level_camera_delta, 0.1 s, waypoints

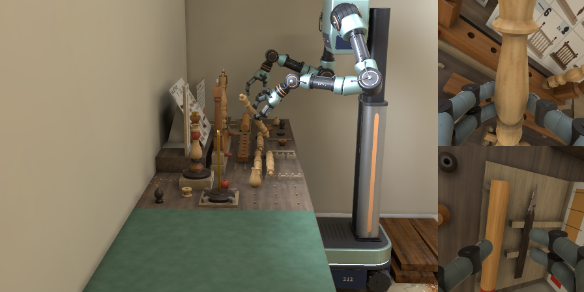R 184 472 2822, -43 90 1, -90 -42 -14, 38, tips 0 -28 145, 12 27 146, -12 27 146. L 153 464 2263, -71 66 25, -18 -52 84, 25, tips 0 22 145, 12 -21 147, -12 -20 146. Base. Camera 681, 0 26 96, 100 1 0

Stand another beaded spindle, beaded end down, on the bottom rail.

R500500500500500500501t500500500i500500500m500500500 L489491511495505506485t500475489i500522492m500519493 B500500500
